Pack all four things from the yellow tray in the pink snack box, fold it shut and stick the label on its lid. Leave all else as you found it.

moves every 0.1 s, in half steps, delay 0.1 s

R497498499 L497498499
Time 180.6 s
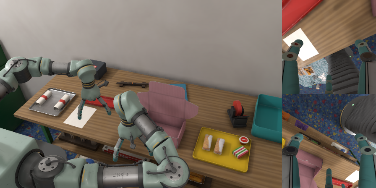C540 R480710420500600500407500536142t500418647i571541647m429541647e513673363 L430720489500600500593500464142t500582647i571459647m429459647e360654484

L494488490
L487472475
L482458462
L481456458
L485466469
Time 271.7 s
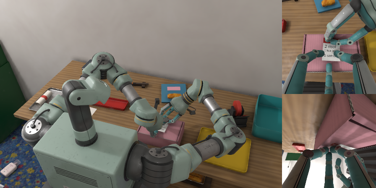C540 R515732481430571494472465410005t500491646i509506647m490505647e574700417 L506726466520582554595471508035t500523646i520489647m474485647e450650481

R496484495t500491504i504499501 L410450533457500516500m505503500
R494466485t500490504 L412450534459500515500
R486462460i502500501 L425456527464500513500
R477472440t500501499i498501499 L441464520472500510500
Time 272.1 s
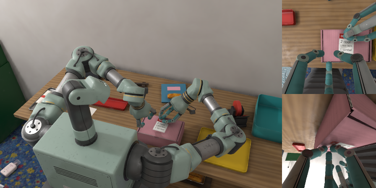C540 R515730480431572494472465411011t500484649i512505647m490505647e574699417 L490719470512594532598483513031t500523646i520489647m479488647e427648491

R477498440t500506497i497501499 L464478508483500507500
R484514457t500507497
R493528479 L496496500
R497532493
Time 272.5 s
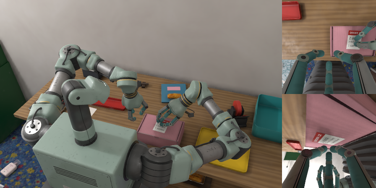C540 R511728471431572494472466411008t500487647i510506647m490505647e578700411 L482714473508598519598489515031t500523646i520489647m480488647e416647494

R497524499
hold
hold
hold
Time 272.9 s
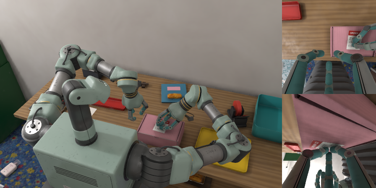C540 R511732471430572494472465410005t500491645i509506646m490505647e577702409 L482714473508598519598489515031t500523646i520489647m480488647e417647494

Rt500497502
hold
Rt500496502
R497498497 L496496500t500505500i504497500m496498500
R498478496t500495502 L486488504t500513500i511493500m489494500
R505454491t500491502i504502500m497502499 L475480508t500519500i517490500m484491500
R528432480t500483501i511506500m489506499 L465472510
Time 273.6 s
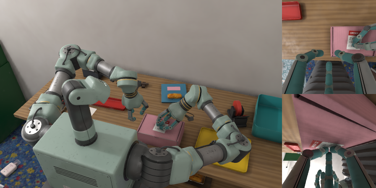C540 R511732470431572494472465411006t500489646i509506646m490505647e578702410 L482714473508598519598490515040t500528646i524486647m476486647e416647494

R552424463t500481499i518510500m482510500 L462468512t500508500
R575422447t500478499i522513500m478513500 L461466510
R587426438t500482499i519511500m481511500 L463468511
R592428436t500489500 L465470510
